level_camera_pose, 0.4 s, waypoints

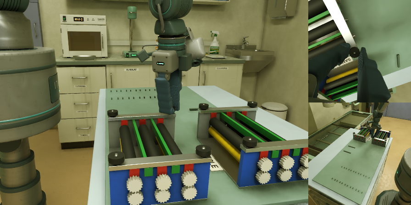R 49 182 590, 6 99 11, 46 -12 88, 24. Base. Camera 296, 0 28 96, 100 -1 0
R512545398506599511546488588024 B500500500

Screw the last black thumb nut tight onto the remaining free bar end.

R514546395513599502598487516000
